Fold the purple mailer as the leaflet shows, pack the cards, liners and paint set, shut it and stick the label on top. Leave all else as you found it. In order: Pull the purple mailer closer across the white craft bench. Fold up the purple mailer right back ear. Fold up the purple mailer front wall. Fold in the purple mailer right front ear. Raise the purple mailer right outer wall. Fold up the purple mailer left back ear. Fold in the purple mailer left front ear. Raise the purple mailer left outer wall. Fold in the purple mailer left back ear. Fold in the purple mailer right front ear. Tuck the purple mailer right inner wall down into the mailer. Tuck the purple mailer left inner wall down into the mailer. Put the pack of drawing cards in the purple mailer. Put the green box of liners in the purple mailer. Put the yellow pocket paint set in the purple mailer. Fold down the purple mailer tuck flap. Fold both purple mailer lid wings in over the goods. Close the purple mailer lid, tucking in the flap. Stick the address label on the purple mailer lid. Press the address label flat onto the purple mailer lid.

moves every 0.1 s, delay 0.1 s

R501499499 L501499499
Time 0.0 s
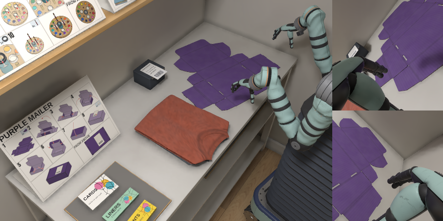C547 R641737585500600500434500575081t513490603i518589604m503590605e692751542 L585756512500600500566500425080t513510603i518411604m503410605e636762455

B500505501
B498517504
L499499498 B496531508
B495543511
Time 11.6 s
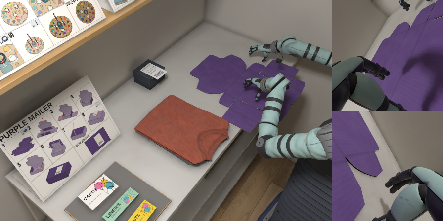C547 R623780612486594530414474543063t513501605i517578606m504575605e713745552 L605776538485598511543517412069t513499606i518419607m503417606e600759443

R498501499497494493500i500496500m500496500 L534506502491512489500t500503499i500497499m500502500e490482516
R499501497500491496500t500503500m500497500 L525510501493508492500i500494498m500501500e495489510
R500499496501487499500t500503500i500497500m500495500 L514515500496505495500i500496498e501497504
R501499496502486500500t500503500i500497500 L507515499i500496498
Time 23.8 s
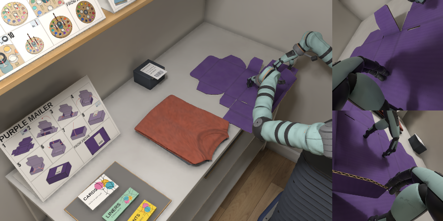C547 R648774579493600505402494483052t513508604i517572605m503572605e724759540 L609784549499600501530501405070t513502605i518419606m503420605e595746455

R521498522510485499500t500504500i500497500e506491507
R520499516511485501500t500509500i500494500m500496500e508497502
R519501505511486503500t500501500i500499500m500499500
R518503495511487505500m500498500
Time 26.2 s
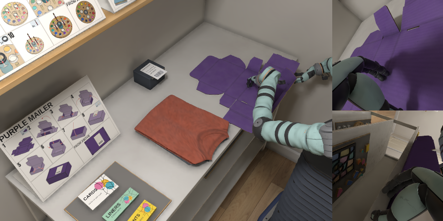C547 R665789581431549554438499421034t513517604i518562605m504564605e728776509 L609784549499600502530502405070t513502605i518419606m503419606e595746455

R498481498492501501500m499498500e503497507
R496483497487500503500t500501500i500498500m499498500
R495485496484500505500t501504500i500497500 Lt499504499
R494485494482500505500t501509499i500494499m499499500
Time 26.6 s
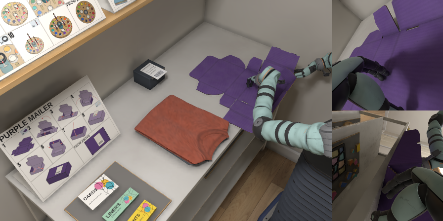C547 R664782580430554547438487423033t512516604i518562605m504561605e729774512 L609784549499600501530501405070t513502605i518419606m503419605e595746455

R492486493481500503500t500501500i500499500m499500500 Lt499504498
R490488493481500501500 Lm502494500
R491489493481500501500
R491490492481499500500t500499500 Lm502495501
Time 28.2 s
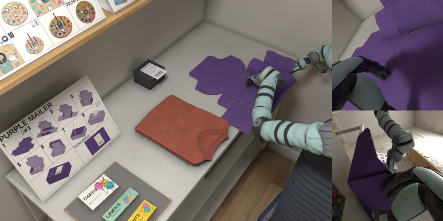C547 R655773572432572508438447442029t513519604i518561605m503560605e732770523 L608783550499600502531502405074t512504604i518419606m505416607e595746455

Ri500499500 Lm499502499
L501500498
R498497497497500499500 L501503497499500499500m499503499
R494495494493499497500m500500501 L501508496498501499500m499503499
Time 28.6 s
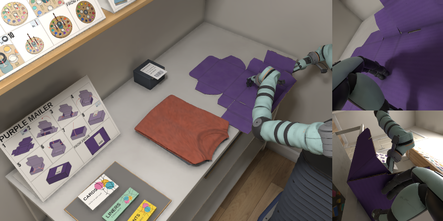C547 R655773572432573507437447443029t513519604i518560605m503560605e732770523 L609784549499600502530502405072t512503605i518419606m504417605e595746455

R488495490493500492500 L501510495498501499500m500504500
R483498487496503486500 L501510495t502499500m500505500
R482500486497505484500 Lm501507501
R484500488498504486500m500500499 Lm501508501
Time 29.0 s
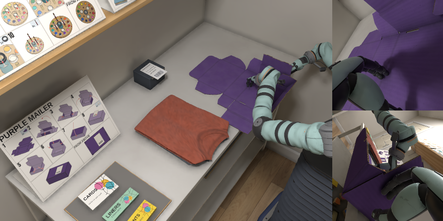C547 R650772567444583502428453449028t513519604i518558605m503560606e732768526 L609784549500600500530500404072t511501605i518418605m503414604e595746455

R492499495500502494500i500503501 Lt503501499i500502500m501510501
R504499503502499504500i500506501
R514499510503497511500i500507502 Lt503501500i500503500m501511502
R520499513505496515500t500499500i500507501m500501500 Lm501512502
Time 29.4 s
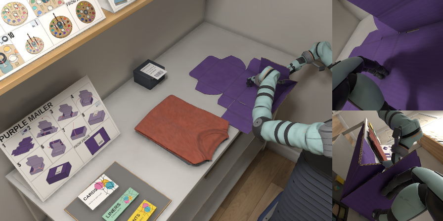C547 R649772567447584504426455449028t513519604i518558605m503560605e732767527 L609784549500600500529500404072t512502604i518418605m503415604e595746455

R521500513508497514500i500505501e502505491 Lt503501501m501513502
R519502511512499509500e501505490
R516504509515501505500t500499500i500503500m500501500 Lt504501501m500514502
R516506507517503502500i500499499 Lt504501500i500499500m500515501
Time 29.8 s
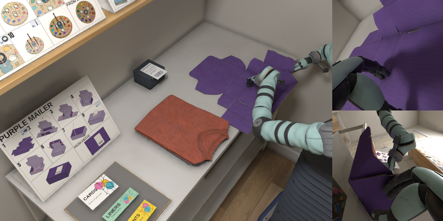C547 R657773573432573513436451440032t513518604i518564606m503560605e734769523 L609784549500600501530501404071t512502604i518421605m504416605e595746455

R522506501516505499500t500498500m500502500 L501502496
R530505493512507495500m500502500 L501491495498499499500t504502500i500501500m500512502
R528500490506508491500t500498500m500502500 L494481493499499501500t499499500i500501500m500503501
R520494490500509489500 L484477490501499504500t498499500m500498500
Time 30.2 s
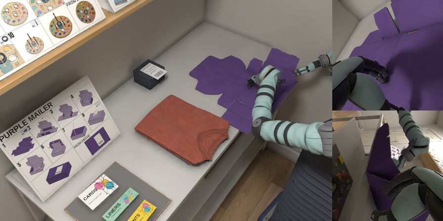C547 R668776573437571533429467438033t512517604i518563605m503562605e739772514 L609781548500600499530499405066t515503605i518420605m503427606e595746455

R509490492495510488500i500501500e512495501 L476483488502500505500t497495500i500504500
R500486495492510487500t500499500m500501500e507492513 L472491488502501505500t499495500
R496485498490509487500t500499500 L470496489502501505500i500506500m500502499
R495485498490509488500 L471497489502500506500t500496500
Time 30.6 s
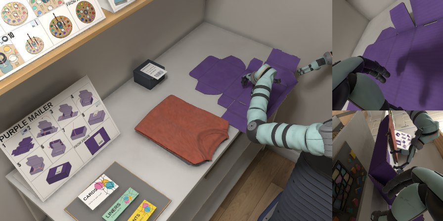C547 R672772571457584535416477451035t512516604i518563605m503563605e746770514 L598775543492600503529505405061t513498605i518424605m503425606e588745450

R495485498490509488500t500499500i500501500m500501500 L472497488502500506500t500496500i500505500m500504500
R496484498490509488500 L472497488502501506500t500496500i500504500m500504500
R493484497490510490500t500498500i500502500m500501500 L471497488502501506500t500496500i500505500m500505500
R489484496490511492500t500499500i500501500e495483526 L471497488502501506500t500496500i500504500m500504500
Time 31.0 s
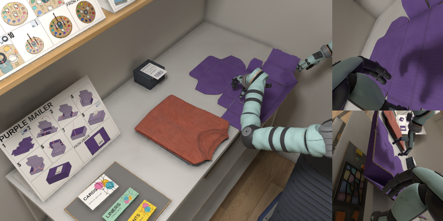C547 R670766570479594526406488467037t512515604i518564605m503564605e749762526 L585775539483598506528510404052t513494605i518430605m504429605e582745443

R485483495490513493500t500498500i500501500m500501500e491484526 L471497488502501506500t500496500i500505500m500505500
R483484495490514494500e490482526 L471497488502501506500t500496500i500504500m500504500e486494485
R482484495490513494500t500498500i500502500m500502500e488482525 L473503488502501506500t500496500i500504500m500504500
R481484494490513495500t500499500i500501500m500501500 L476510488502500505500t500496500
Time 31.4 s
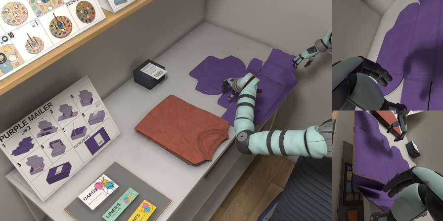C547 R664759568494599514401495488040t512513604i518565605m503565605e747754538 L571774534474596509525516404042t513490605i518435605m504435605e576743436

R479488493492511497500t501496500i500504500m500504500 L483517489501500503500t500496500
R478494492494506498500t501499500i500501500m500501500 L491520492i500502500m500501500
R478497491497503499500t500494500i500506500m500506500 L497515495t500488498i500508499m500505499
R479499491499502500500t500499500i500501500m500501500 L500506498t500498500i500501500m500501500
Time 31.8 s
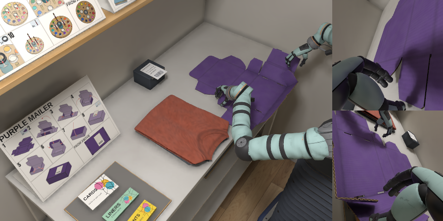C547 R655756565501600503400501501045t513511604i518568605m503568605e740747547 L565782530471595510524518405036t513486605i518437605m504437605e575745430

R480500491499501501500t500494500i500505500m500505500 Li500498500
R480500492499501501500t500498500i500499500m500501500e479506501 Lm500498501
R479501492t500495500i500505500m500505500e478506501
R479501491t500497500i500502500m500502500e479505501 Lm500499500
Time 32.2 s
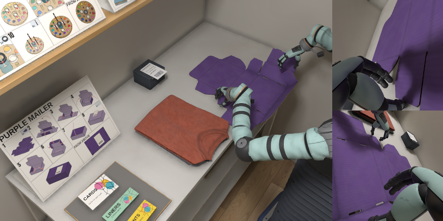C547 R646757562500600502400500503052t513507604i518571605m503572605e732748549 L565783530471595510524518405033t513484605i518437605m504437605e575746430

R479504490499501500500t500495500i500506500m500505500e480506499
R479509490m500502500e480508496
R482521489499500501500t500496500i500505500m500505500e485515488
R487535488t500495500i500505500m501505500e492523480
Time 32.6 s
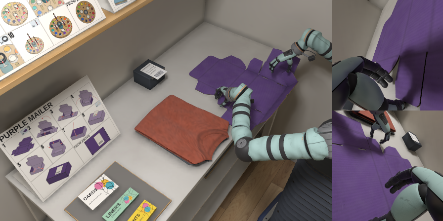C547 R636760558501600500400501504062t512502604i518576605m503576605e723750548 L565783530471595510524518405034t513484605i518437605m504437605e575746430

R492540488e496525477
R495537490501499500500i500502500e499521479
R498529494m500501500e500514483
R500520497e501509488
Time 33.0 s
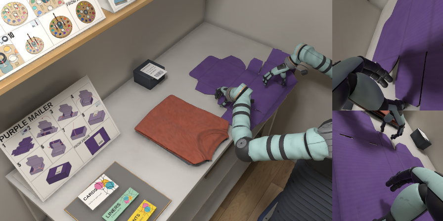C547 R632777554500600500400500503070t512498604i518581605m504580605e721760540 L565783530471595510524518405034t513484605i518437605m504437605e575746430

R500514498e501507492
R501513499
R501509500 L500498499
R501505500
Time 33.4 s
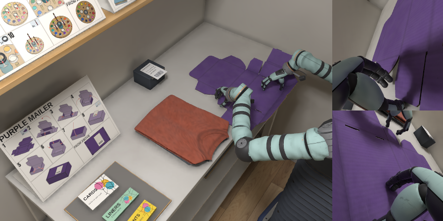C547 R632784553500600500400500503071t512498604i518581605m504581604e722763535 L565783530471595510524518405034t513484605i518437605m504437605e575746430

hold
R501505500
Rt501501500
Rm500501501
Rm500501502
Rt501502501 L500499501
hold
